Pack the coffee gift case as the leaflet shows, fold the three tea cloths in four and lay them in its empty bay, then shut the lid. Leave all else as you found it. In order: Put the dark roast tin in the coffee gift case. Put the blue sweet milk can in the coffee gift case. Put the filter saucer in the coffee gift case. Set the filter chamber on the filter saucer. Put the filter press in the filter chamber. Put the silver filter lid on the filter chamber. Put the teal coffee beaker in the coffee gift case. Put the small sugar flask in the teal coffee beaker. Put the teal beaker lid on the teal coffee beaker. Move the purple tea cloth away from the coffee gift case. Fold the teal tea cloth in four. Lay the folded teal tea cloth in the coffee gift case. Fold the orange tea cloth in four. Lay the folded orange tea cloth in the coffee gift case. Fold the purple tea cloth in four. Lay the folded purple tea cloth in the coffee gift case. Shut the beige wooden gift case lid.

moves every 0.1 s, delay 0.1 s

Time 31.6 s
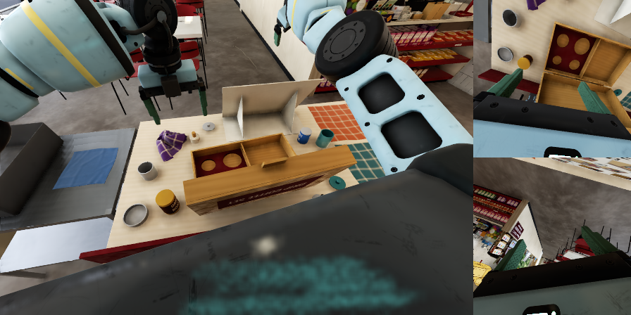C551 R553553440515573566421549464110e552530329 L467573343501600499595500530110e415532288 E483552

B517467498
B516467498
B515468498
B514471497
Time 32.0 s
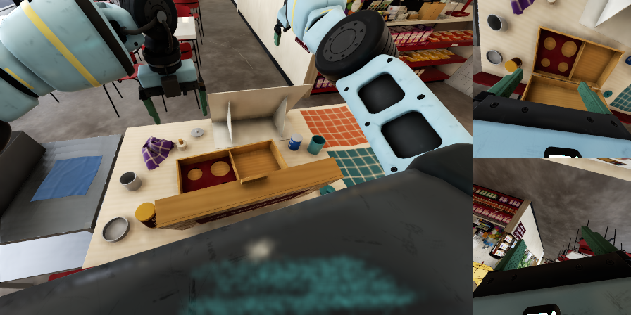C551 R553553440515573566421549464110e552530329 L467573342500600499595500530110e415532287 E483552

B512475498
B510480498
B507487499
B503494500
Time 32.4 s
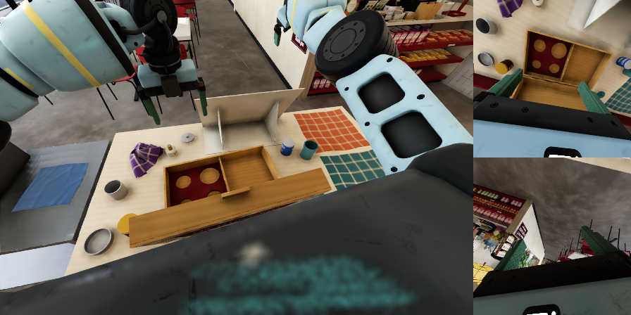C551 R553553440515573566421549464110e551530329 L467573342500600499595500530110e414532287 E483552

hold
L498499498
hold
R501501501
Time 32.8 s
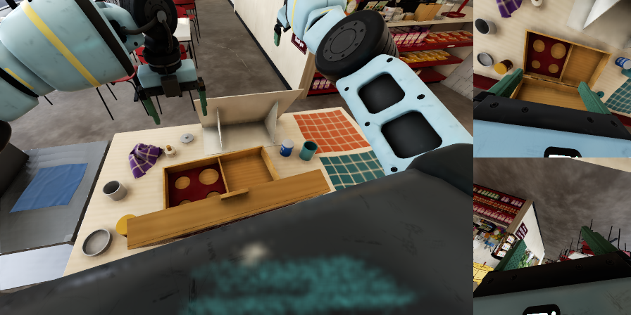C551 R553552441515573566421549464110e552530330 L467573343501600499595500530110e415532288 E483552

hold
hold
hold
hold
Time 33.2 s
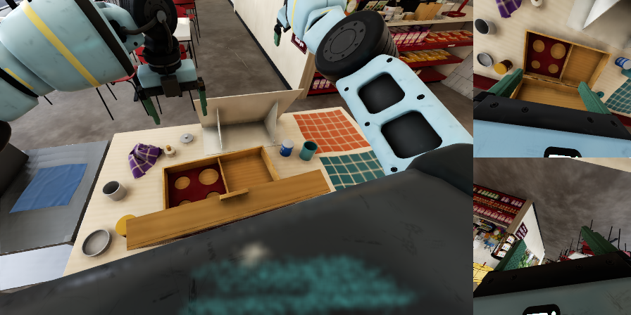C551 R553553440515573566421549464110e552530329 L467573343500600499595500530110e415532288 E483552

hold
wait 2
R502499501501501499500
R506499502502501497500
R510499504503502494500
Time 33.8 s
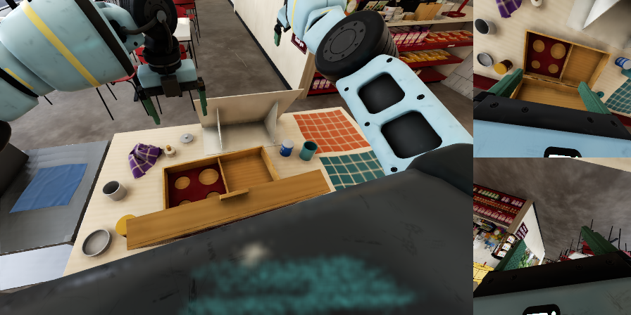C551 R554552441516572567421550465110e551531329 L467573343500600499595500530110e415532288 E483552

R514498505504503492500
R518495507505503490500
R519494507506504487500
R522490508508504485500
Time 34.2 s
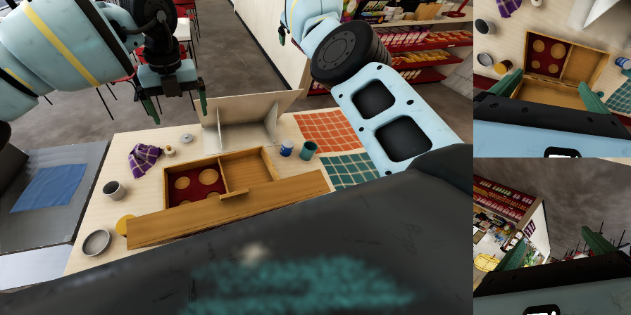C551 R560551443529565570427563472110e552533330 L467573343500600499595500530110e415532288 E483552

R521489509509504483500
R521485509510503481500
R519481508510502479500
R515478508511501477500
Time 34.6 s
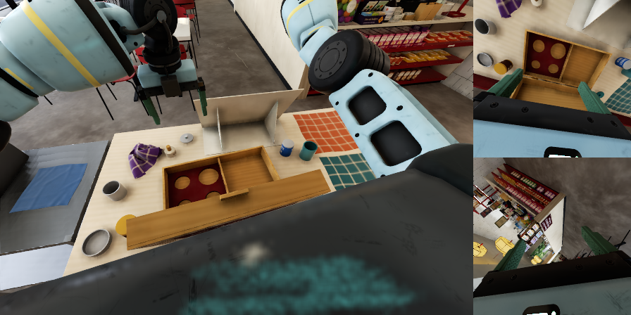C551 R569545447547544576446583485110e551538330 L467573343500600499595500530110e415532288 E483552

R510474508512500474500
R502473508512498472500
R492471508512496471500
R482468507512493468500
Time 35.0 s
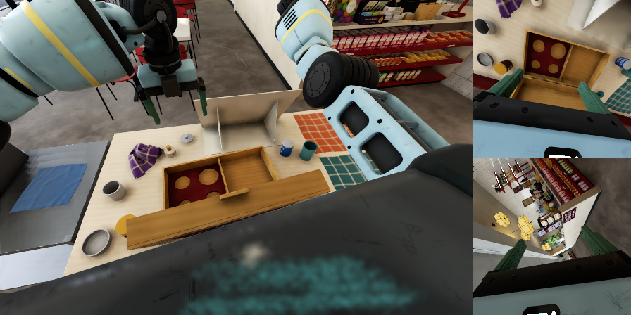C551 R572533450556509582483599501110e550544330 L467573343500600499595500530110e415532288 E483552

R477463506512490466500
R478455505512488468500
R484448503511487471500
R484447499510486472500
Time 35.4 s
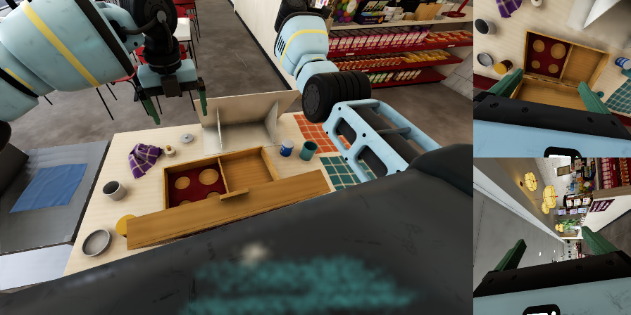C551 R562515453538470588529594519110e554549330 L467573343501600499595500530110e415532288 E483552

R477453495508485471500e523504502
R467463491506485469500e525505501
R459475488505485467500e526504500
R453490486504484466500e527504499
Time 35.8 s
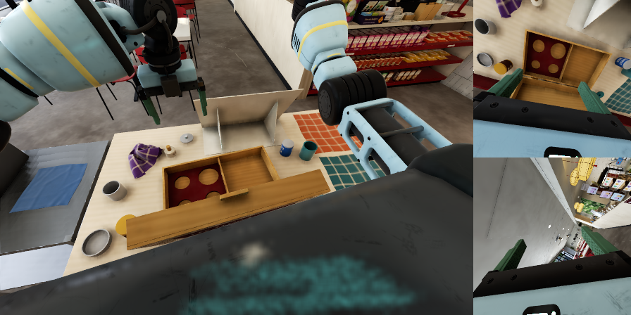C551 R550497450500452588561569538110e564551331 L467573343500600499595500530110e415532288 E483552

R450506483502483465500e528504499
R449524481499482464500e529505497
R450539477497482463500e529504496
R454557475495482463500e529504495
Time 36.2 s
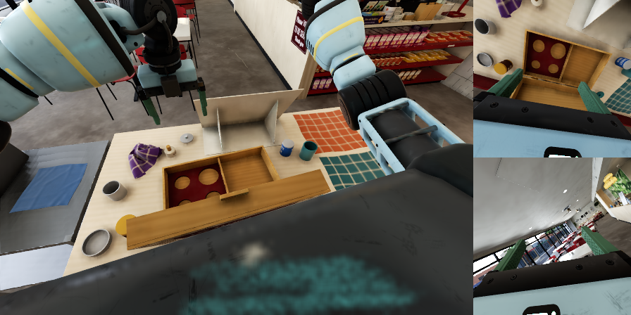C551 R528503443454464582577531556110e576552330 L467573343501600499595500530110e415532288 E483552

R461571471493481463500e528504494
R471584467490481464500e528504493
R481590462489481465500e527502492
R491585458489481465500e524497493
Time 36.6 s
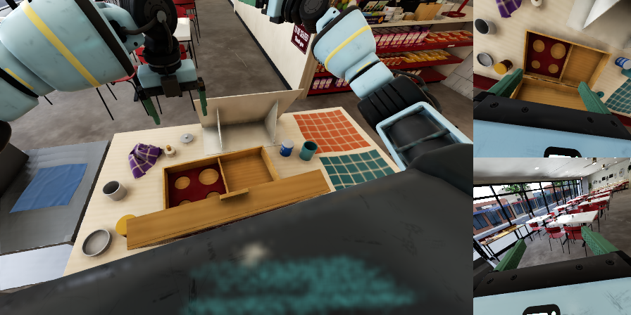C551 R513537430426508566566499575110e588554327 L467573343501600499595500530110e415532288 E483552

R499560458493481466500e519486495
R504531462498481468500e515475497
R510514465502482470500e512470498
R518512468501484471500e511471496
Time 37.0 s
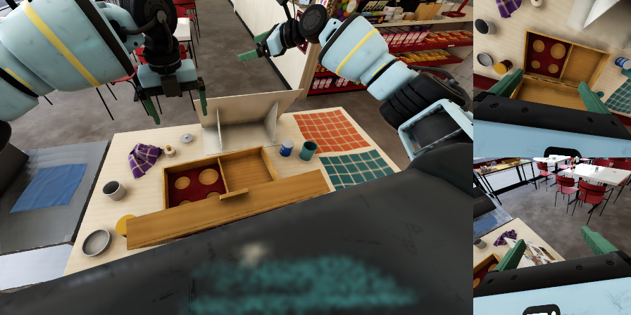C551 R513560412426551543537478590110e596546325 L467573342501600499595500530110e415532288 E483552

R526509471500486472500e511471494
R531512472499487473500e511473494
R535512473498488475500e511476493
R537509475497489477500e510479492
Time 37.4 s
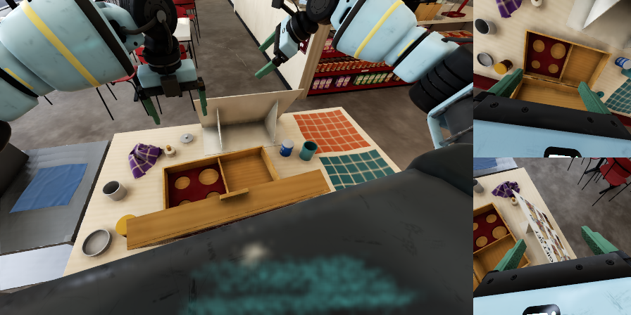C551 R527566398448581528503469595110e601534322 L467573342501600499595500530110e415532288 E483552

R538506476496490479500e510480492
R538508477494492480500e509483492
R538506478494493482500e509485492
R535501479495494484500e509486491
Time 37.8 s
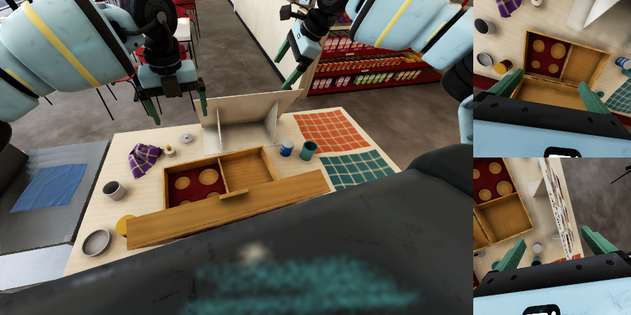C551 R544569388472595516482478596110e606527318 L467573342500600499595500530110e415532288 E483552

R533502480494495486500e508489492
R530502482494495488500e507490493
R527501484494496490500e506492494
R523499486495497491500e505493494
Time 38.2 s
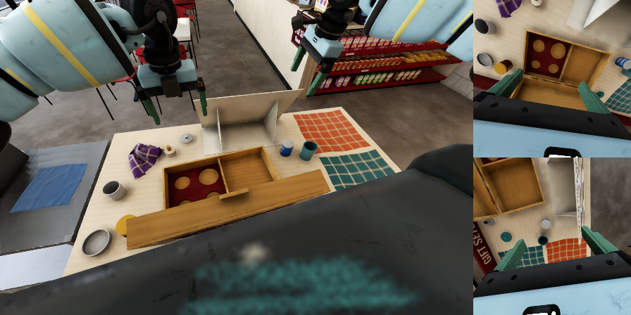C551 R557570381488599508473489596110e610522315 L467573342500600499595500530110e415532288 E483552

R519500488496497492500e504494495
R516500490496498494500e503494496
R512500492497499496500
R507499495498499497500
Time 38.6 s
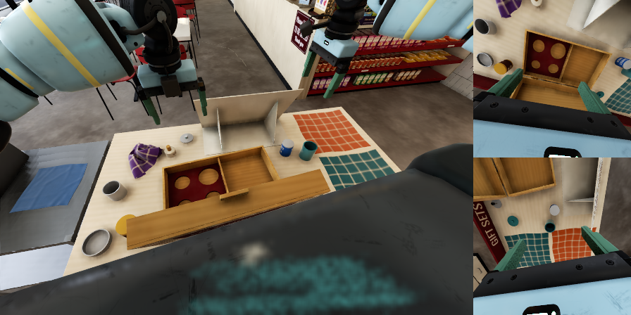C551 R565569376498600501469498595110e611520313 L467573343501600499595500530110e415532288 E483552

R504500498
hold
R500500500
hold
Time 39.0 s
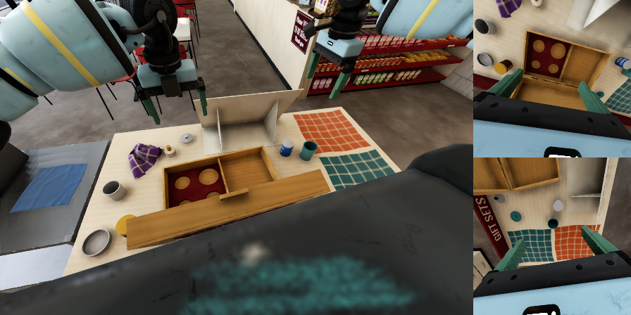C551 R566569375500600500469500595110e611520313 L467573343500600499595500530110e415532288 E483552

hold
L493507493500493500480
L487514487500485500500
L484516484500483500500
L484515484500483500500
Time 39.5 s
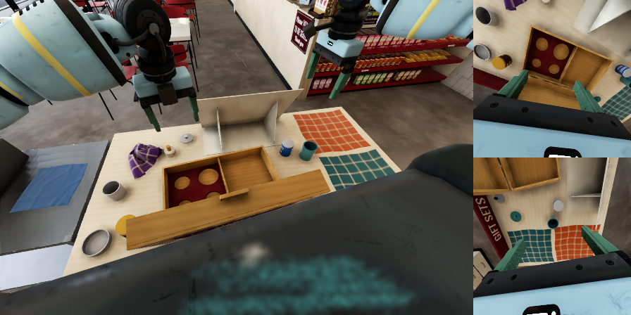C551 R566569375500600500469500595110e612520313 L462577338500600499589500546090e408534285 E483552

L485516484500483500500
L485517485500483500500
L484516485500483500500
L484515484500483500500
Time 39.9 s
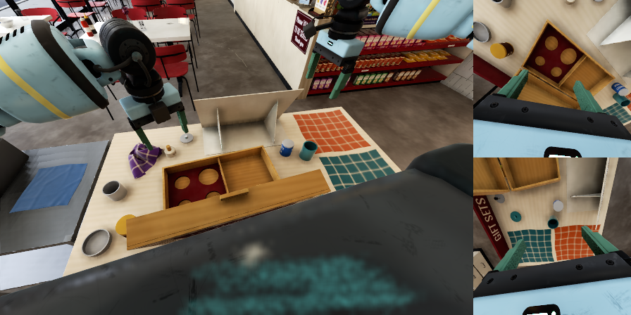C551 R566569375500600500469500595110e611520313 L455585331500600500574500567090e398538280 E483552

L485516484500483499500
L485516485500483499500
L484516485499482500500
L484515485500483500500
